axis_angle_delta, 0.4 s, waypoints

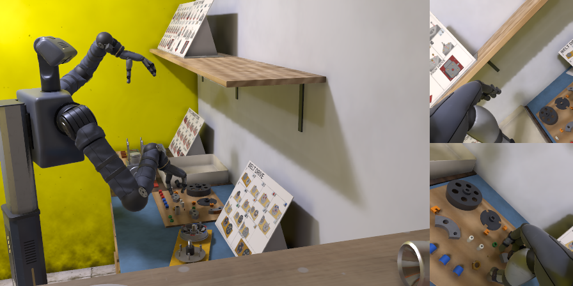R 489 -175 901, 0 0 -100, 97 -23 0, 20, tips 15 22 125, 15 71 125, 6 43 74, -10 40 66, -22 39 59. L 470 71 1373, 25 -6 -97, -85 46 -24, 96, tips 15 12 123, 21 -106 124, 4 -106 125, -13 -107 122, -28 -104 102. Camera -460 -1789 1609, 56 79 -26, 81 -58 -1

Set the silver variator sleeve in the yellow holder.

right position: 1.7 -0.7 0.2; rotation: 0.34 0.09 0.93 0.3; gripper: 2.0; thumb: 0.0 0.0 0.0; index: 0.0 0.0 0.0; middle: 0.0 0.0 -0.1; ring: 0.0 0.0 0.0; little: 0.0 0.0 0.0
left position: -0.1 0.0 0.0
